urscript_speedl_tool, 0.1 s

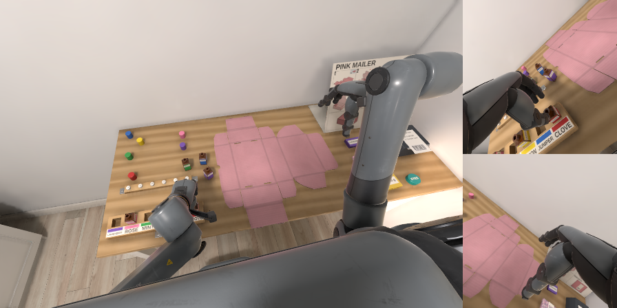R 291 391 388, 0 100 0, -21 0 98, 96, tips 17 -13 122, 29 106 123, 6 107 125, -18 107 121. L -129 615 227, -2 100 2, 9 2 -100, 33, tips 17 -22 124, 26 -72 125, 6 -71 125, -13 -41 58. Base. Camera 712, 0 83 56, 100 0 0

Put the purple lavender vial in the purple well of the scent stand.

speedl(in_tool([0.000, 0.000, 0.000, 0.00, 0.00, 0.00]), a=5) # right
rq_move(0) # right
set_thumb([0.000, 0.000, 0.000]) # right
set_index([0.000, 0.000, 0.000]) # right
set_middle([0.000, 0.000, 0.000]) # right
set_ring([0.000, 0.000, 0.000]) # right
speedl(in_tool([0.021, -0.213, -0.113, 0.00, 0.03, 1.37]), a=5) # left
rq_move(154) # left
set_thumb([0.000, 0.000, 0.000]) # left
set_index([0.000, 0.000, 0.000]) # left
set_middle([0.000, 0.000, 0.000]) # left
set_ring([0.001, 0.005, 0.017]) # left
set_base([0.000, 0.000, 0.00])
